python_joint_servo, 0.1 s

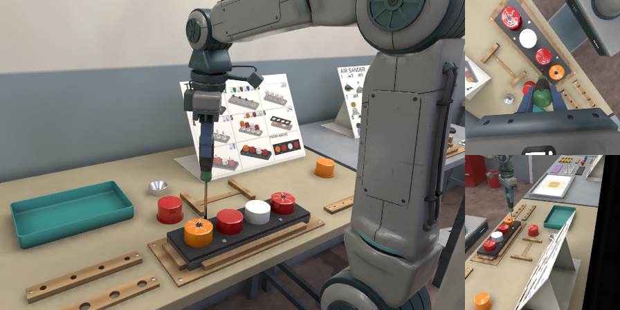R joints -4 0 2 105 0 74 132, 448 35 1078, 1 -1 -100, -81 59 -1, 31. Torso joints 431. Base. Camera -117 388 1351, 74 -55 -40, -57 -82 6
arm.servo_j([-0.063, 0.007, 0.031, 1.841, -0.007, 1.285, 2.297])
arm.gripper.move(0.031)
torso.move(0.431)
base.move(0.000, 0.000, 0.000)

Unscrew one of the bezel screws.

arm.servo_j([-0.064, 0.013, 0.031, 1.858, -0.008, 1.263, 2.368])
arm.gripper.move(0.000)
